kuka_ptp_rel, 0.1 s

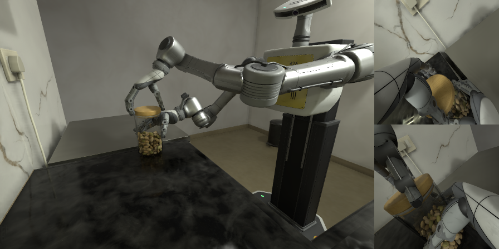R joints 30 27 -40 109 -16 -66 133, 723 -110 84, 69 60 -41, 66 -75 0, 103, tips 9 -11 133, 25 110 136, 7 106 136, -11 106 132. L joints 83 13 -58 79 43 -95 72, 724 -113 175, -2 3 -100, -100 0 2, 99, tips 9 7 134, 26 -106 135, 6 -110 135, -12 -107 131. Torso joints 667. Camera 870 552 329, -40 -86 -31, -90 43 -2

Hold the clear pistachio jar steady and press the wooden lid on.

R: PTP_REL {A1 -0.70, A2 0.75, A3 0.43, A4 1.73, A5 0.41, A6 -0.64, A7 -0.44}
R: GRIP(103.7)
R: SET_thumb({thumb_x -0.2, thumb_y -4.1, thumb_z -2.5})
R: SET_index({index_x -0.1, index_y 5.2, index_z -3.1})
R: SET_middle({middle_x 0.0, middle_y 4.0, middle_z -2.4})
R: SET_ring({ring_x 0.0, ring_y 4.2, ring_z -2.4})
L: PTP_REL {A1 0.95, A2 0.20, A3 0.82, A4 -0.02, A5 0.70, A6 -0.87, A7 -0.42}
L: GRIP(103.7)
L: SET_thumb({thumb_x -0.1, thumb_y 3.5, thumb_z -1.7})
L: SET_index({index_x -0.1, index_y -5.2, index_z -2.3})
L: SET_middle({middle_x 0.5, middle_y -1.8, middle_z -1.4})
L: SET_ring({ring_x 0.5, ring_y -3.3, ring_z -1.4})
